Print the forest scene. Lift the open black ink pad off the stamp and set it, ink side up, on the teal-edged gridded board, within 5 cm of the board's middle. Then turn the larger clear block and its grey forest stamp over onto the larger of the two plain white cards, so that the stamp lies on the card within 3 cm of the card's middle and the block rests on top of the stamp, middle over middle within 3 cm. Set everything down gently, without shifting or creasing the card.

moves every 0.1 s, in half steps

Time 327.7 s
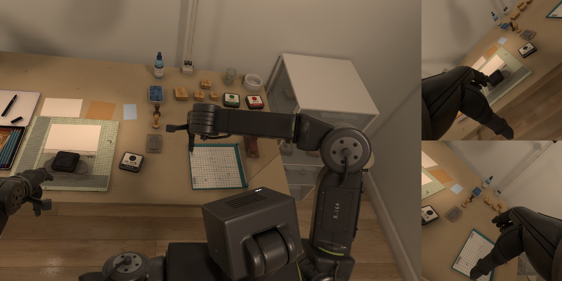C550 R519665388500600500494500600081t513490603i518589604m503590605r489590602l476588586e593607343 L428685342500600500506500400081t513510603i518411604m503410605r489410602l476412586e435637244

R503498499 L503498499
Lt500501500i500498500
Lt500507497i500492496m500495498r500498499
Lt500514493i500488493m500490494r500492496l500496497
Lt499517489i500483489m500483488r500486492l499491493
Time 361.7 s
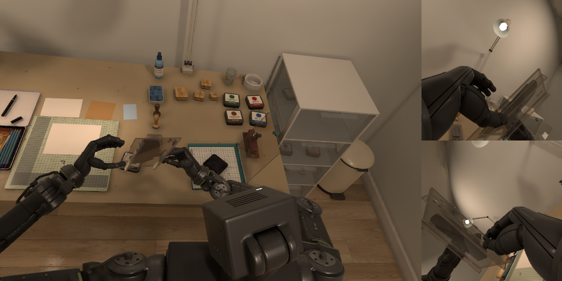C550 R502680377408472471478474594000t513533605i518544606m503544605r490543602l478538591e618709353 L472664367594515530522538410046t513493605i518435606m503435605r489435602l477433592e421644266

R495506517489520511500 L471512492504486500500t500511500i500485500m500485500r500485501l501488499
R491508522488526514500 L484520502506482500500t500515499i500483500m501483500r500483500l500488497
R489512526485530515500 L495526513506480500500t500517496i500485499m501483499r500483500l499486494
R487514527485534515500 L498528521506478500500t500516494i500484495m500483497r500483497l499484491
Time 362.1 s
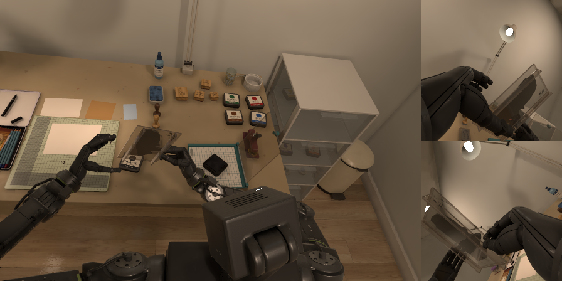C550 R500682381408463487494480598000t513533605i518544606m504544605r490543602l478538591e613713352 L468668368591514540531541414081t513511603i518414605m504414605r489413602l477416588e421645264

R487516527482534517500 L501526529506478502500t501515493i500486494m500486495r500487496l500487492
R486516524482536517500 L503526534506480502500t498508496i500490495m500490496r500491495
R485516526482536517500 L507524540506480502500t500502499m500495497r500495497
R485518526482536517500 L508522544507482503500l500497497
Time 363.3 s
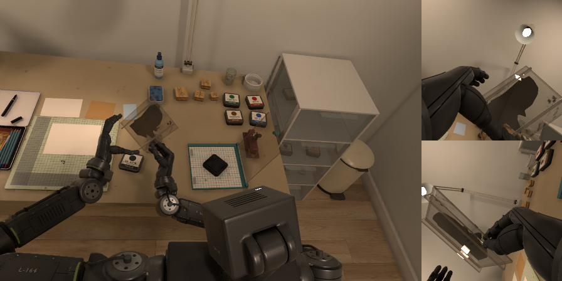C550 R491693398433448553554516583000t513534604i519544606m504544605r489543602l478538591e580724342 L474677393573513567553550432081t513520599i518402599m503401600r489402597l477406581e414667287

R485516515485526509500e438478498 L526494530500488504500
R492512510489520506500e457484500 L520494519500490504500
R496504505
hold
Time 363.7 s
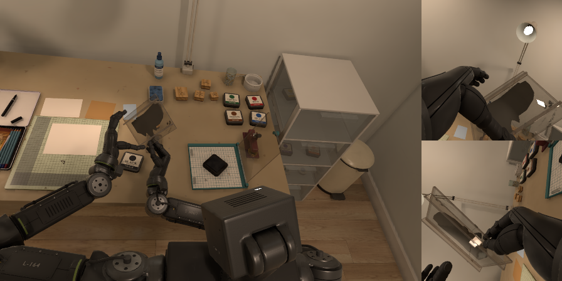C550 R490695400441450563562523575000t513534604i519545606m504544605r489543602l478538591e571721342 L477676397569515571556551435081t513520599i518402599m503401600r489402597l477406581e415670293

L505496498500500500500
hold
hold
L510498502499496502500
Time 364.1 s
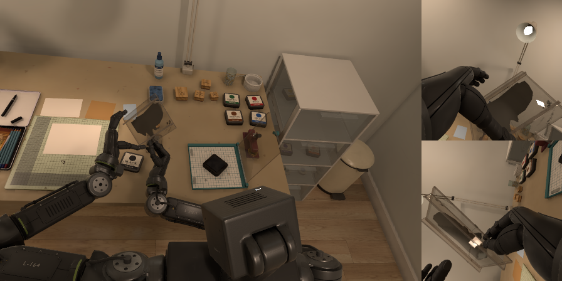C550 R490695400441450564562523575000t513534604i519545606m504544605r489543602l478538591e571721342 L477676397569515571556551435081t513520599i518402599m503401600r489402597l477406581e415670294

L517500507497490503500
L529502519496486505500
L539506527494484504500
L541508532496488505500
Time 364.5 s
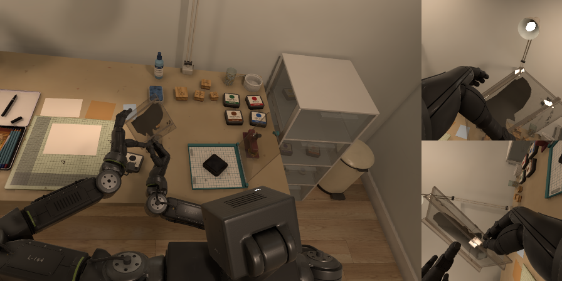C550 R490695400441450564562523575000t513534604i519545606m504544605r489543602l478538591e571721342 L481677401563518575560550438081t513520599i518402599m503401600r489402597l477406581e416674299

L536508532
Rt503532482i497477488m500494496l501500500 L528504527
R502498496 L519502517
L511500509
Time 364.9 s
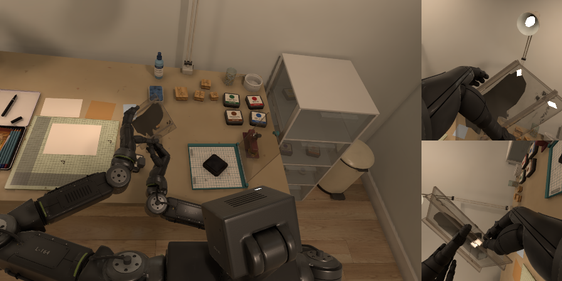C550 R490695400441450564562523575000t513534604i518544606m503544604r489543602l478538591e571721342 L485678405561519577561551439081t513520599i518402599m503401600r489402597l477406581e418678307

hold
hold
Rl499501500 Lt500496502i500502502m500503502r500503502l500506505
Lt500491505i500508505m500508505r500508505l500509506
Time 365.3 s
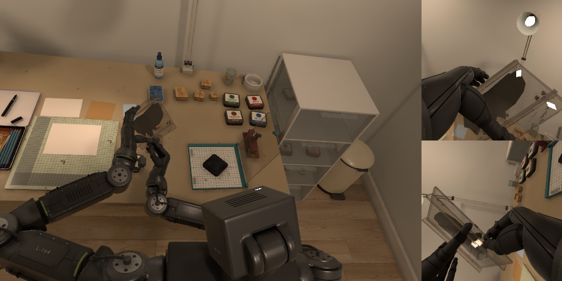C550 R489695400441450564562523575000t513534604i518544606m503544604r489543602l478538590e571721342 L486678406561519577561551439081t513518599i518402600m503403601r489403598l477410584e418678308

Lt500488505i500512506m500512505r500512504
Lt500489504i500514505m500512503r500512503l499504502
Lt500497501i500501501m500499500r500499500
Lt500488503i500505502m500501500r500503501l499498499
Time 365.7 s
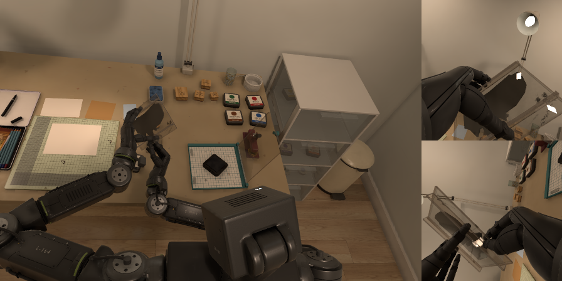C550 R490695400441450564562523575000t513534604i518545606m503544604r489542601l477539591e571721342 L486678406561519577561551439081t513513602i518409603m503410605r489410601l477418589e418678308

Lt500476504i499511503m500504501r500504501
Lt500468503i499518504m500510501r501504501
Li499518504r501507502l500498499
Lt500466503i500522505m500514502r501504501l500501501
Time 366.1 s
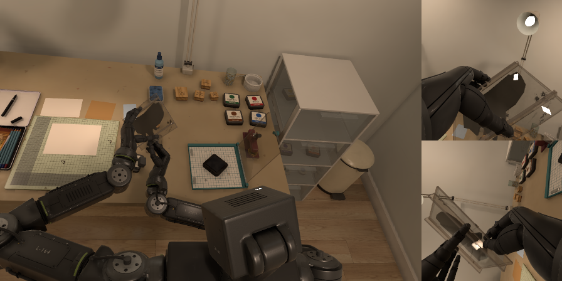C550 R490695400441450564562523575000t513534604i518545606m503544604r489542601l477539591e571721342 L486678406561519577561551439081t513509604i518408603m503409604r489409601l476416588e418678308

hold
hold
Rt500517493i499487495m501497499r500499500
Rt500499500i500499500m500499500r500501500
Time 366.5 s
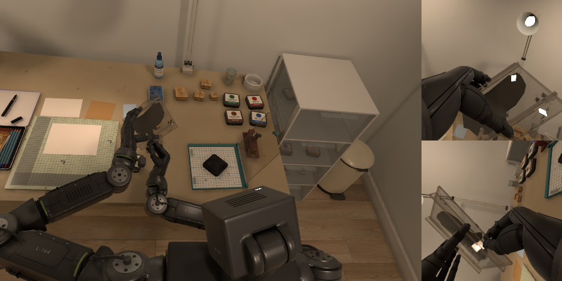C550 R490695400441450564562523575000t513534605i518546606m503544605r489542602l477539591e571721342 L486678406562519576560551439081t513509604i518409603m503409605r489409601l476417589e418678308

Ri500501500m500501500l500501500
Rt500499500i500502500m500502500r500502500l500502500
Rt500499499i500504500m500503499r500503500l500503500
Rt500497500i500502500m500503500r500503500l499503500 Lt499466503m501513501
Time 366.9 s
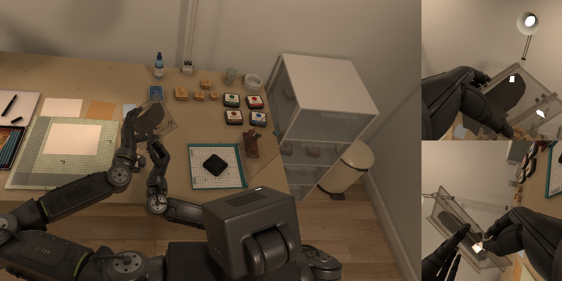C550 R490695400441450563562523575003t513532604i518549607m503547604r489545601l477541591e571721342 L486678406561519576560551439081t513510604i518409604m503409605r489409601l476417589e418678308

Rt500491500i499508499m500508501r500509500l499512501
Rt500490500i500506499m500507501l499512501
Rt500491500i500504499r500507501
Rl500506500
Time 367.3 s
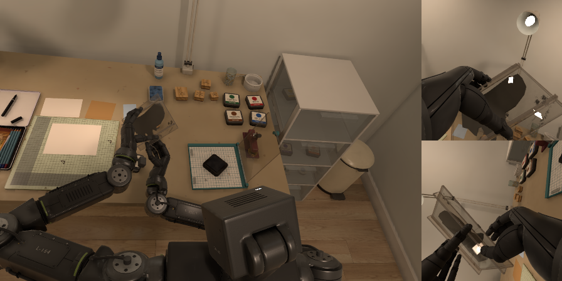C550 R489695400441450563562523575020t512522604i518555606m503554605r489553602l476553592e571721342 L486678406561519576560551439081t512510603i518410604m504410605r490409601l476417589e418678308

R508502492t500497500i500504500m500504500r500506501l500507500 Lt502465503i499519504r500508502
R516508483t500496500i500506500m500507500r500507500l500509500e516502504
R526518474t500497500r500506500 L496502500497500501500
R533522466l501504500 L483510504495502507500
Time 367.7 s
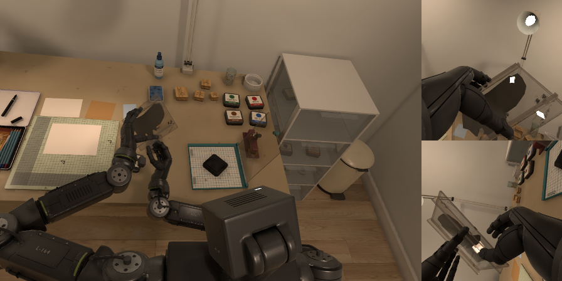C550 R492697397441450564562523575029t512518604i518560606m503560605r489560602l476562592e573721342 L485679406562520576560550438081t513510603i518410604m503410605r489410602l476417589e418678308

R534526464 L461526512490506513500
R531520467 L435540521485512520500
R525516476502498501500 L414554530480516527500
R520510482 L402560533477518529500
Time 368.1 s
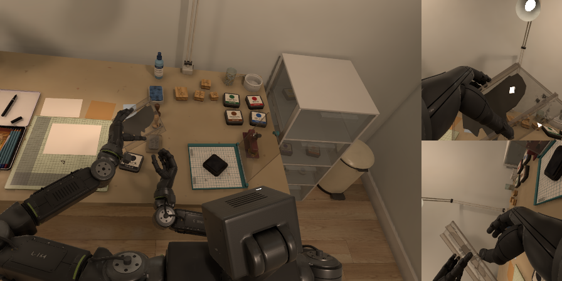C550 R497701392441450563561523576030t512518604i518560606m503561605r489561602l477563592e579725340 L474687410564534569549551430081t513510603i518410604m503410605r489411602l476417589e417675303

R516508487502496501500 L397562535476518531500
R513504490500496500500 L395562535476518531500
R512502492500496500500 L397560535476516533500
R511502494 L399558534474516532500
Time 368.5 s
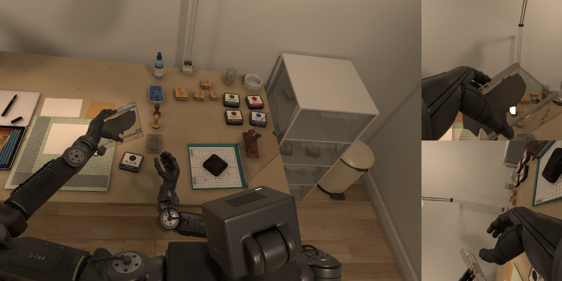C550 R499702391439450562560523577030t512518604i518560606m503561605r489561602l477563592e582726340 L457698416562555556531548418081t513510603i518410604m503410605r489411602l476417589e416674302

R510500496500496500500 L405554532473514534500
R509500495e509506493 L407550531471512533500
R506498496502496501500e507510488 L412546529470508535500e513494547
R506498496502496501500e504512484 L417544528470506535500e515498552
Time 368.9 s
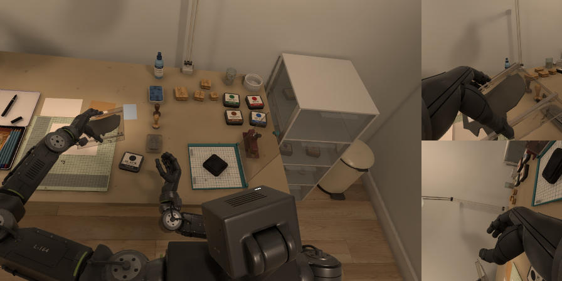C550 R500702390438450560558523578030t512518604i518560606m503561605r489561602l477563592e584727339 L441708421554574540516538409081t514510603i518410604m503410605r489411602l476417589e418672308

Re504512484 L422544526468502535500
R505498498499496502500 L427542526468502535500
R505498498e502510486 L432540524468500535500
Re502512484 L436540523470500535500
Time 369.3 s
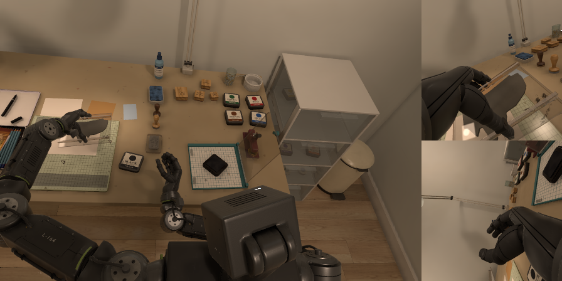C550 R500702390437450559556523579030t512518604i518560606m503561605r489561602l477563592e585729337 L427716425538589524509522403081t514510603i518410604m503410605r489411602l476417589e421672318

R506498500500498500500e501512483 L441544523470498535500t499465503
R504498500e501512483 L446552521471496533500
R504498500502498501500e502510486 L454556518474496531500
R503496499502498501500 L466552514479496524500
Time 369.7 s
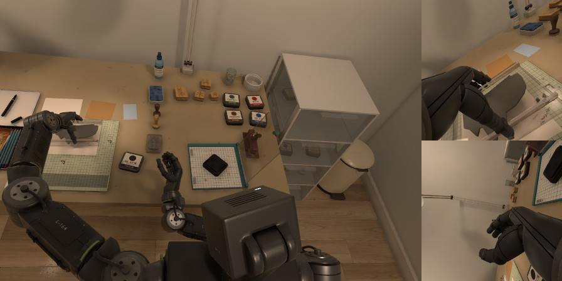C550 R501702390436450558555523580030t512518604i518560606m503561605r489561602l477563592e585731334 L417726428521597508507507401081t514510603i518410604m503410605r489411602l476417589e427672330

L479540509486496518500
L492522503
R503498497
hold
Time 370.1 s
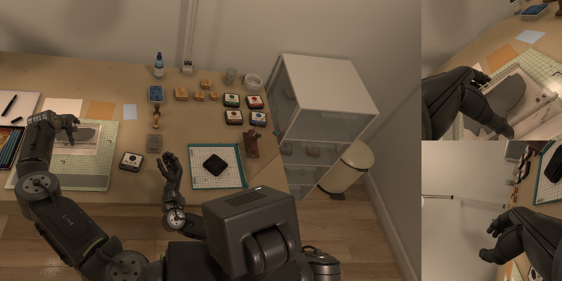C550 R501701390436449558555523580030t512518604i518560606m503561605r489561602l477563592e585731333 L414730429516599504509503400081t514510603i518410604m503410605r489411602l476417589e431674335

L503498497
Lt498465503i500518504
hold
L503500499501502498500
L503504499500502496500
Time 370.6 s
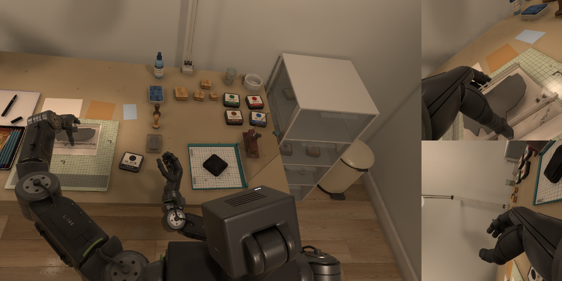C550 R501701390436449558555523580030t512518604i518560606m503561605r489561602l477563592e586731333 L415731429516599504508503400081t513510603i518410604m504410605r489411602l476417589e431674335

L503510499500502496500
L503514499500502496500
L503514499
L502512496
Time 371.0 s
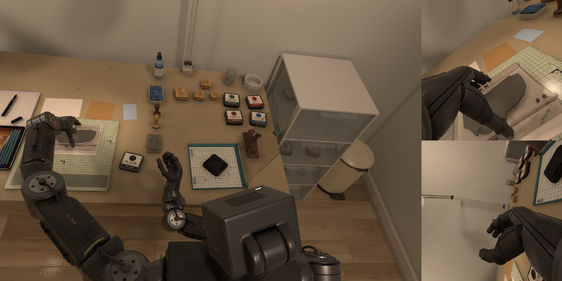C550 R501702390436449558555523580030t512518604i518560606m503561605r489561602l477563592e586731333 L415734430519598504507502400081t513510603i518410604m504410605r489411602l476417589e433677337

L503508499
L503506497
L503504497
L503502497
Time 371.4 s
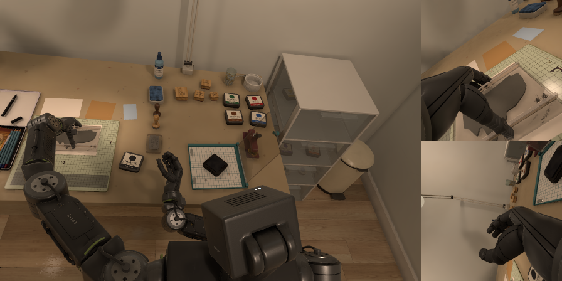C550 R501701390436449558555523580030t512518604i518560606m503561605r489561602l477563592e586731333 L415735430519598504507502400081t513510603i518410604m504410605r489411602l476417589e434678337

hold
hold
L502500496t499474504i499513504m500509501r501506502
Lt499491502i500504501m500503500r500502501
Lt500501500i500500499m500499500r500499500
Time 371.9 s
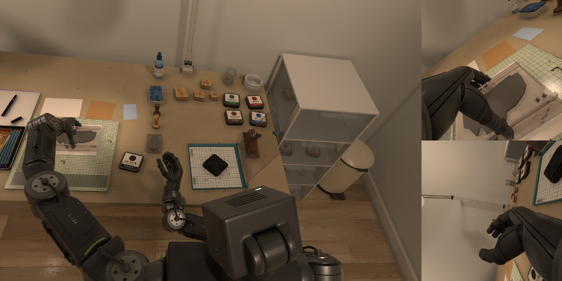C550 R501701390436449558555523580030t512518604i518560606m503561605r489561602l477563592e585731333 L415735430519598504507502400081t513511603i518409603m503410605r489410602l476417589e434678338

Lt500501499i500499499m500499499r500499500l500499499
Lt500501499i500498499m500498499r500498499l500498499
Lt500501499i500498499m500498498r500498499l500497499
Lt499505497i500495497m500495497r500493496l500493496
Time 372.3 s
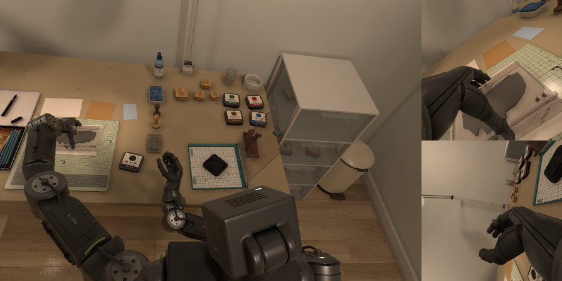C550 R501701390436449558555523580030t512518604i518560606m503561605r489561602l477563592e585731333 L414735430519598504507502400081t513515601i518407602m503407603r489407601l476414587e434678338

Lt498506496m500495497l500492495
Lt499505497l500493495
Lt500502499
Lt501500500m500499500l500497498
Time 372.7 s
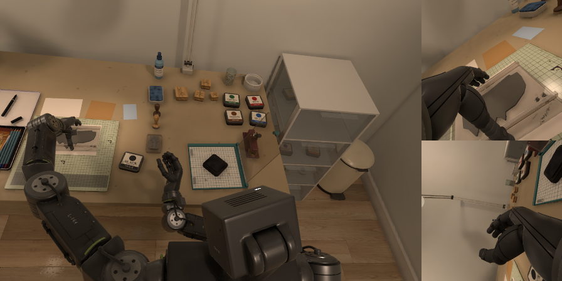C550 R501701390436449558555523580030t512518604i518560606m503561605r489561602l477563592e586731333 L414736430519598504507502400081t512520599i518403599m503403601r489402598l477409584e434678338

L503486497l499495496
L502472496
L499448491l500498498
L496426483l500498498
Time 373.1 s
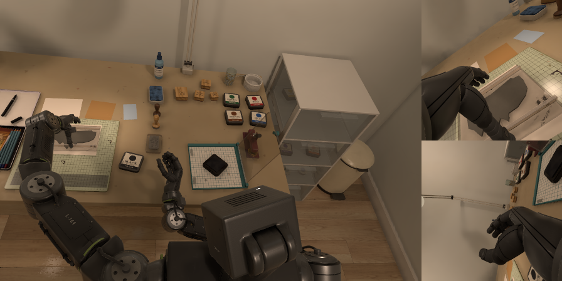C550 R501702390436449558555523580030t512518604i518560606m503561605r489561602l477563592e586731333 L414730429518598504507502400081t513519599i518403599m503402601r489402598l477407582e433676336

L485410468
L476406453l499498498e459452446
L470420447
L471438449
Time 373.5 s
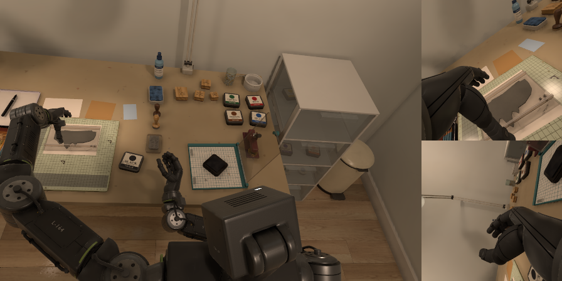C550 R501701390436449558555523580030t512518604i518560606m503561605r489561602l477563592e586731333 L410716422518598504507503400081t513519599i518403599m503402601r489402598l477407582e426668328

L482464465
hold
hold
hold
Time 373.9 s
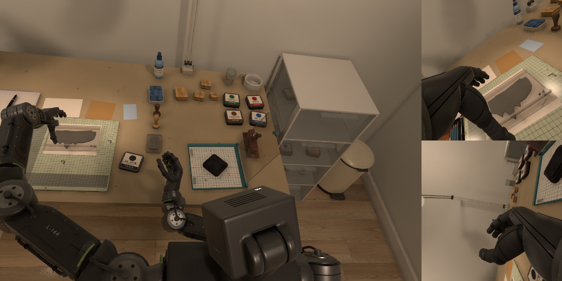C550 R501701390436449558555523580030t512518604i518560606m503561605r489561602l477563592e586731333 L408713419519598504507502400081t513519599i518403599m503402601r489402598l477407582e424666324

hold
hold
hold
hold
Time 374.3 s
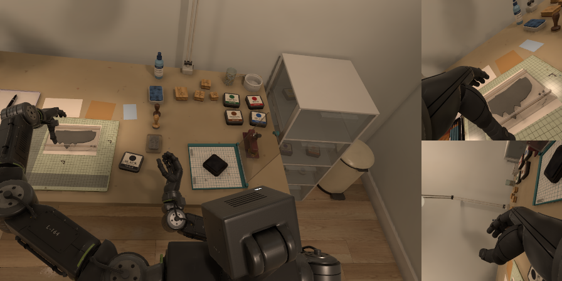C550 R501701390436449558555523580030t512518604i518560606m503561605r489561602l477563592e586731333 L408713419519598504507502400081t513519599i518403599m503402601r489402598l477407582e424666324

hold
hold
hold
hold
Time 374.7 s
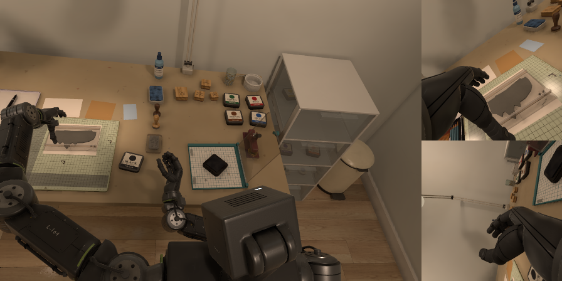C550 R501701390436449558555523580030t512518604i518560606m503561605r489561602l477563592e586731333 L408713419519598504507502400081t513519599i518403599m503402601r489402598l477407582e424666324

done
